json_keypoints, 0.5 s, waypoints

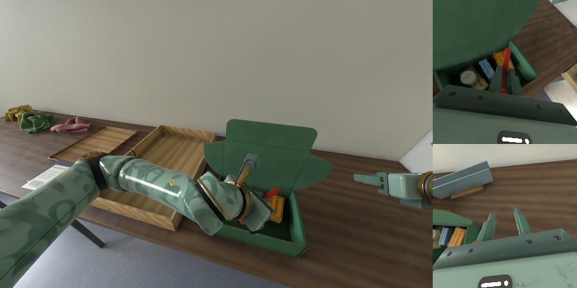R 530 -365 190, 74 9 -66, 13 -99 0, 39. L 441 -74 160, 52 -56 -65, -74 -68 0, 13. Base. Head 8 37. Camera 207 13 503, 79 12 -60, 15 -99 0
{"right": {"points": [440.9, -375.8, 269.1, 526.3, -335.3, 189.4, 533.8, -394.1, 189.6]}, "left": {"points": [379.0, -6.8, 237.3, 429.0, -85.2, 159.6, 453.2, -62.9, 159.8]}, "base": [0.0, 0.0, 0.000], "head": [0.148, 0.639]}

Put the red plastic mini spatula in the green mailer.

{"right": {"points": [441.9, -377.0, 268.0, 526.9, -335.7, 188.4, 534.9, -394.5, 188.5]}, "left": {"points": [420.3, -58.4, 165.8, 472.3, -134.7, 87.6, 494.1, -114.2, 87.8]}, "base": [0.1, -0.1, 0.000]}
